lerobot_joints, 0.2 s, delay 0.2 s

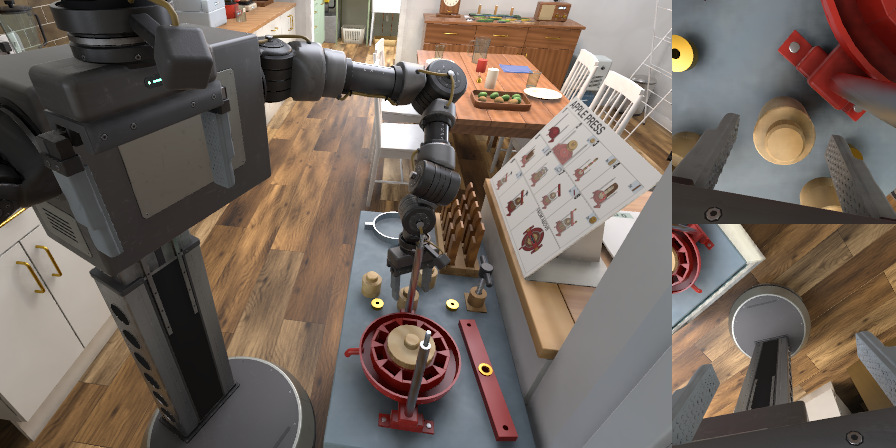R joints 143 31 -89 126 -84 53 -172, 341 -183 1316, 0 0 -100, 0 -100 0, 110. L joints 81 48 -121 114 -49 -23 -69, 420 310 820, 11 -8 -99, -61 -79 0, 69. Torso joints 802. Base. Camera 607 -345 1502, -42 68 -60, 85 53 1
{"right_j1.pos": 143.1, "right_j2.pos": 30.7, "right_j3.pos": -89.2, "right_j4.pos": 125.6, "right_j5.pos": -83.9, "right_j6.pos": 53.1, "right_j7.pos": -171.6, "right_grip.pos": 100, "left_j1.pos": 80.8, "left_j2.pos": 48.4, "left_j3.pos": -120.9, "left_j4.pos": 114.0, "left_j5.pos": -49.4, "left_j6.pos": -23.1, "left_j7.pos": -69.0, "left_grip.pos": 63, "t1.pos": 802.0, "forward.pos": 0.0, "left.pos": 0.0, "turn_left.pos": 0.0}

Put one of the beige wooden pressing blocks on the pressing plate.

{"right_j1.pos": 143.1, "right_j2.pos": 30.7, "right_j3.pos": -89.2, "right_j4.pos": 125.6, "right_j5.pos": -83.9, "right_j6.pos": 53.1, "right_j7.pos": -171.6, "right_grip.pos": 100, "left_j1.pos": 76.4, "left_j2.pos": 47.1, "left_j3.pos": -121.0, "left_j4.pos": 109.7, "left_j5.pos": -45.5, "left_j6.pos": -24.2, "left_j7.pos": -72.6, "left_grip.pos": 63, "t1.pos": 802.0, "forward.pos": 0.0, "left.pos": 0.0, "turn_left.pos": 0.0}
